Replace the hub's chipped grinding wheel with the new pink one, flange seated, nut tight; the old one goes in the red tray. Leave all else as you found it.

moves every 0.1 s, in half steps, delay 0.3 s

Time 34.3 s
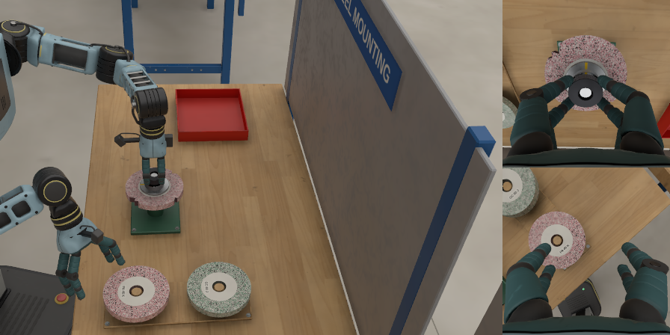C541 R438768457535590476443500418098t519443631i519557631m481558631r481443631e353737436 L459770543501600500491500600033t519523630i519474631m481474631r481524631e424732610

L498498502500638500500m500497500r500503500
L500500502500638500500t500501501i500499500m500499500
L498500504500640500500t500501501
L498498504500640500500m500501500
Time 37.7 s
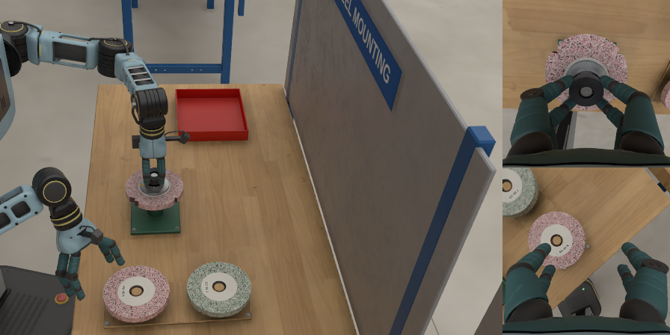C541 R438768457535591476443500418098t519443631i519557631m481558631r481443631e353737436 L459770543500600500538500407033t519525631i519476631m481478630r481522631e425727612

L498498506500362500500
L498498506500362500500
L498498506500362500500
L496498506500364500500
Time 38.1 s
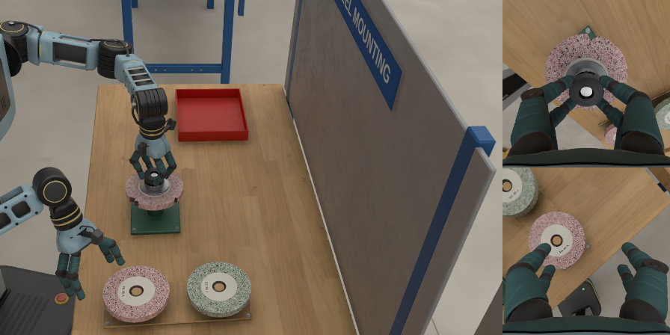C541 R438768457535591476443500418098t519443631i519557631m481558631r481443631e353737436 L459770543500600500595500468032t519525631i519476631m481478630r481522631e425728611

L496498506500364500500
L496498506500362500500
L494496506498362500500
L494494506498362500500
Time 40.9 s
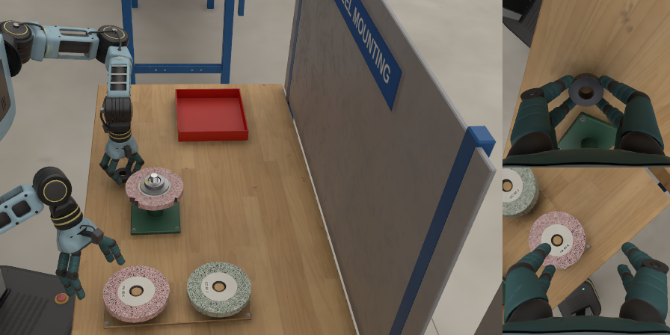C541 R438768457535590476443500418098t519443631i519557631m481558631r481443631e353737436 L433801574500600500580500560033t518525631i519476631m481478631r481522630e415740649

hold
L498498502
hold
Lt500492498i501513496m501510497r501491497
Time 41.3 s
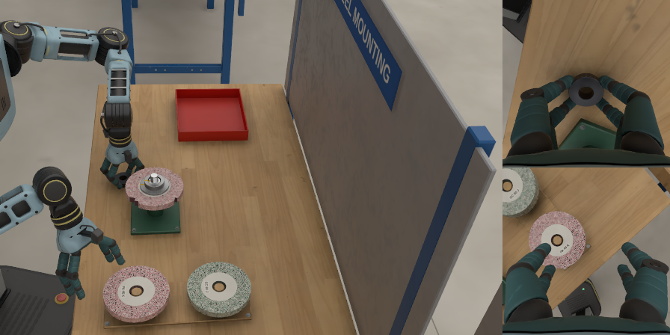C541 R438768457535590476443500418098t519443631i519557631m481558631r481443631e353737436 L433803574500600500580500560034t519525631i519475631m481478631r481522630e415741648

Lt500497499i500504499m500503499r500497499
Lt500501500i500499500m500499500r500501500
L498496502t500503500i500497500m500497500r500503500
L498492500t500505500i500495500m500495500r500505500
L498478500t500509500i500491500m500489500r500511500
L498458500500502500500t500507500i500492500m500489500
L502424498500514500500t500503500i500495500m500493500
L508398492500532500500m500498500
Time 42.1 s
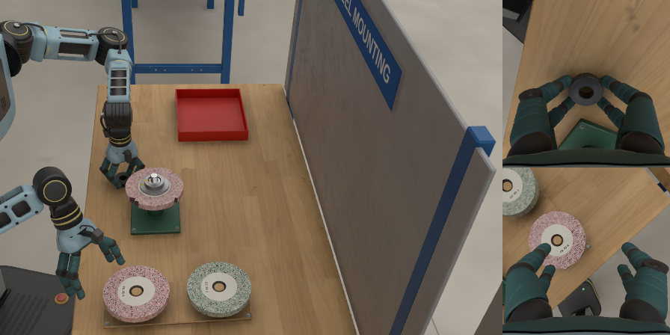C541 R438768457535590476443500418098t519443631i519557631m481558631r481443631e353737436 L433802574500600500580500560042t519529631i519471631m481474631r481526630e415740648

L516380480500558500500
L524378470500582500500r500500501
L532384458500600500500
L544398446502608500500
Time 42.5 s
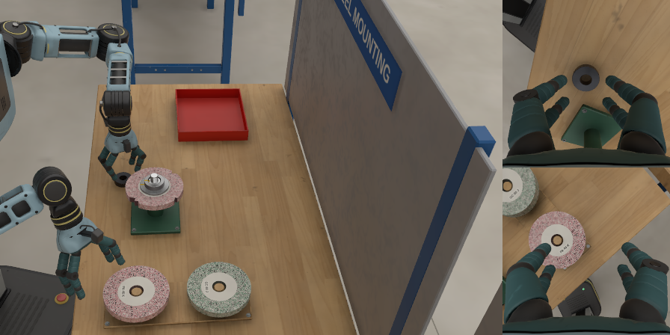C541 R438768457535590476443500418098t519443631i519557631m481558631r481443631e353737436 L434788573501600500587500550053t519534631i519466631m481466631r481534630e417734647

L556422430502610500500
L568444416500608500500
L576466408500604500500
L578484406498596498500
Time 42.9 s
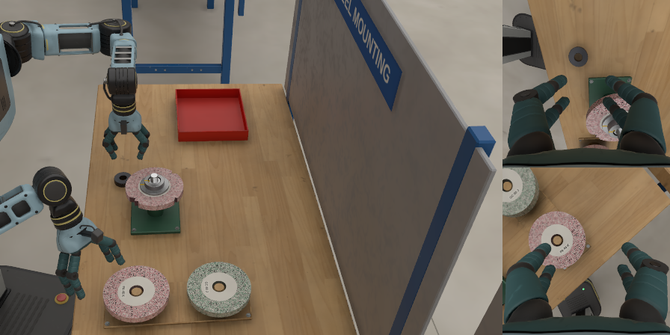C541 R438768457535590476443500418098t519443631i519557631m481558631r481443631e353737436 L441768565500600500600500491053t519534631i519465631m481466631r481534631e422726636

L562514426498574496500
L544540450498550496500
L522556476498528496500
L510558492
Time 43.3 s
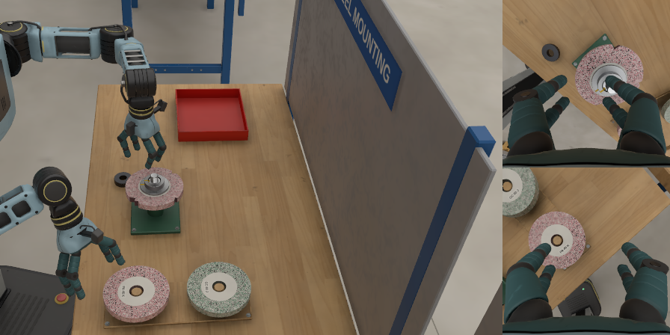C541 R438768457535590476443500418098t519443631i519557631m481558631r481443631e353737436 L454763548498600500575501434053t519534631i519465631m481466631r481534631e425722616

L502546500
L498532502
hold
hold
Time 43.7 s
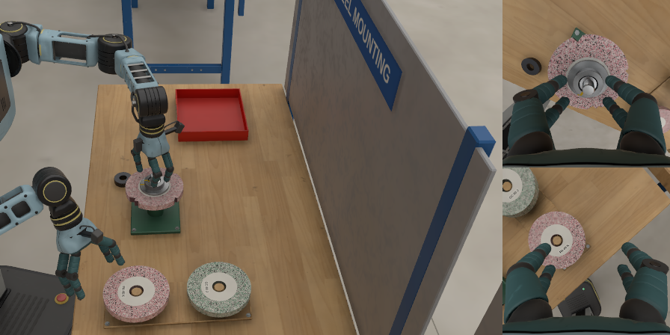C541 R438768457535590476443500418098t519443631i519557631m481558631r481443631e353737436 L459772543500600500562500422053t519534631i519465631m481466631r481534631e425726612

hold
hold
hold
hold
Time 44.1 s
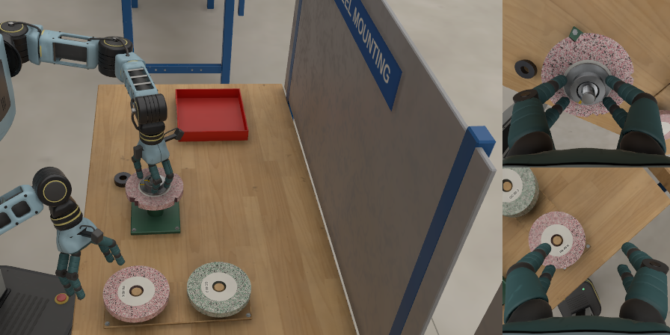C541 R438768457535590476443500418098t519443631i519557631m481558631r481443631e353737436 L458775543500600500563500422053t519534631i519465631m481466631r481534631e425727613

hold
Lt500490500i500511500m500510500r500495500
hold
Lt500495500i500505500m500505500r500495500
Lt500502500i500504500m500504500r500494500
L498500504i500501500r500494500
Lt500495499i500507499m500506499r500494499
Lt500488497i500515496m500513496r500487496
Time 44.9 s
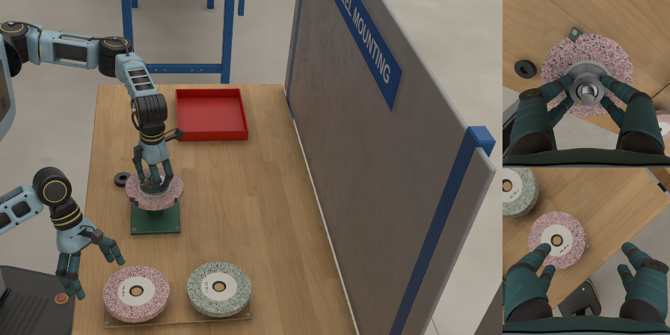C541 R438768457535591476443500418098t519443631i519557631m481558631r481443631e353737436 L459775543500600500563500422039t519528631i519473631m481473631r481529631e425727613

Lt500487497i500517495m500516495r500484495
L498492502t500487497i500518494m500517495r500482494
L498480502t500487497i500520493m500518494r500481494
L500462502m500518494
L500444502t500486496i500521492m500520493
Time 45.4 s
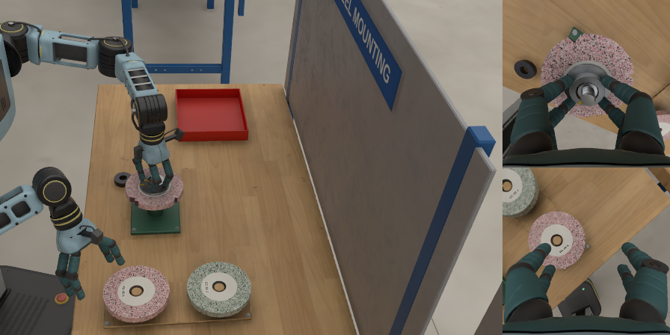C541 R438768457535590476443500418098t519443631i519557631m481558631r481443631e353737436 L459775543500600500563500422035t519527631i519475631m481476630r481526631e425727613

L498436520500512500500i500522492m500521493r500480493
L498436548500534500500t499485496
L498454584500558500500t499486496i500521492m500520493
L498478612500580500500i500520493m500519494r500481494
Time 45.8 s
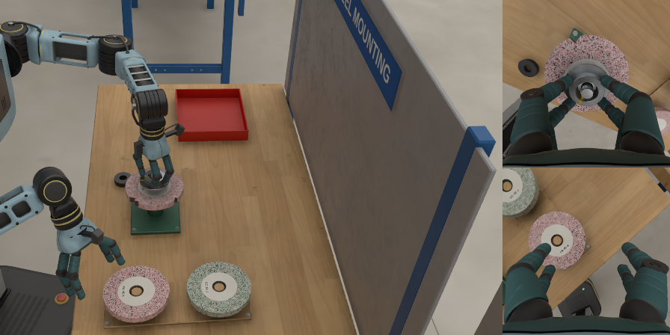C541 R438768457535590476443500418098t519443631i519557631m481558631r481443631e353737436 L459768543500600500562500422034t519526631i519476631m481477630r481525631e425723613

L498504626500594500500
L498526626502602500500
L498548614502608500500
L498570598502610500500t499487497m500518494r500482495
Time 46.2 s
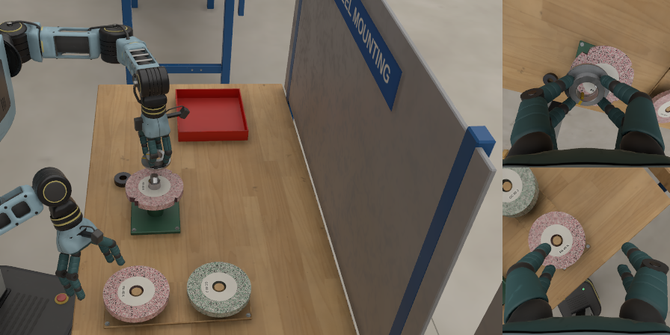C541 R438768457535591476443500418098t519443631i519557631m481558631r481443631e353737436 L459761558501600499529499404034t519526631i519476631m481477631r481525631e424722628

L498592578502610502500
L498606564502608502500
L496612550502594500500i500519494r500483495
L496606536500570500500t500487497
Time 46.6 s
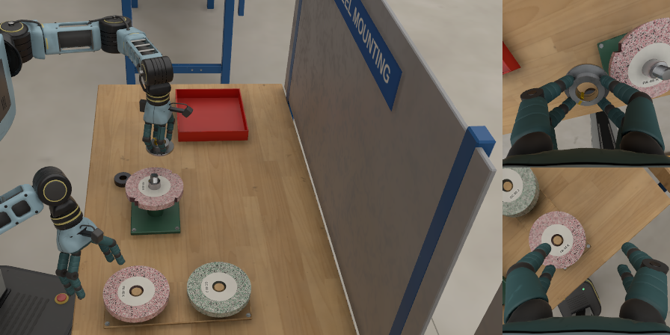C541 R438768457535590476443500418098t519443631i519557631m481558631r481443631e353737436 L459771578501600500464500407035t519526631i519476631m481477631r481525631e419728644

L496592522500542500500m500517494
L498572510500520500500t500488497i500518494
L498552502
L498534500
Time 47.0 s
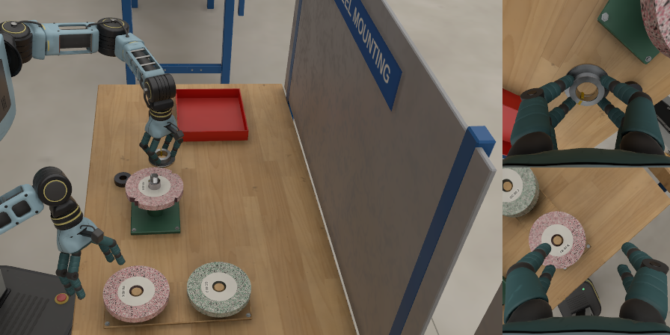C541 R438768457535590476443500418098t519443631i519557631m481558631r481443631e353737436 L459791586500600500421500439035t519526631i519476631m481477631r481525631e416734650

L498518500
hold
L496500500
hold
